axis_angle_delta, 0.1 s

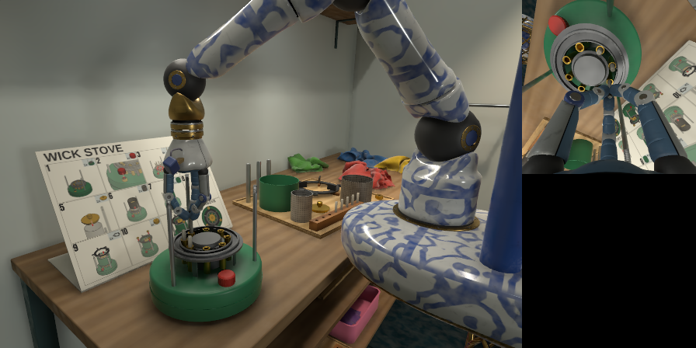R 433 335 158, 0 0 -100, 100 6 0, 3, tips 0 -7 147, 8 5 147, -10 5 146. Base. Camera -51 717 394, 60 -76 -25, -78 -63 1

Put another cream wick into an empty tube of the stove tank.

position: 0.0 0.0 -1.2; rotation: 0.57 -0.78 0.26 0.1; gripper: 0.0; thumb: 0.0 0.5 -0.3; index: -0.7 -0.4 -0.4; middle: 0.6 -0.3 -0.3
